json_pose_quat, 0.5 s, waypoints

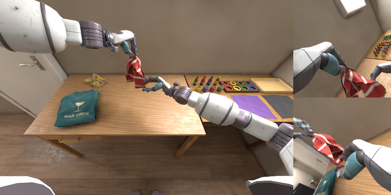R 638 10 1061, -1 98 -22, 100 1 0, 50, tips 22 23 154, 30 93 154, 6 93 155. L 708 76 1253, 38 -27 -88, -73 50 -47, 0, tips 22 -48 154, 32 -61 154, 7 -60 154. Base. Head 0 49. Camera 107 0 1545, 66 0 -75, 0 -100 0
{"right": {"position": [0.638, 0.010, 1.061], "rotation": [0.443, -0.550, -0.554, -0.441], "gripper": 0.050, "thumb": [0.022, 0.023, 0.154], "index": [0.030, 0.093, 0.154], "middle": [0.006, 0.093, 0.155]}, "left": {"position": [0.708, 0.076, 1.253], "rotation": [0.110, -0.450, 0.860, -0.214], "gripper": 0.000, "thumb": [0.022, -0.048, 0.154], "index": [0.032, -0.061, 0.154], "middle": [0.007, -0.060, 0.154]}, "base": [0.000, 0.000, 0.000], "head": [0.001, 0.848]}

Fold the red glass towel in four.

{"right": {"position": [0.638, 0.022, 1.061], "rotation": [0.443, -0.551, -0.553, -0.441], "index": [0.030, 0.093, 0.155], "middle": [0.006, 0.093, 0.154]}, "left": {"rotation": [0.110, -0.450, 0.860, -0.215], "thumb": [0.025, -0.081, 0.139], "index": [0.028, -0.041, 0.146], "middle": [0.006, -0.050, 0.149]}}
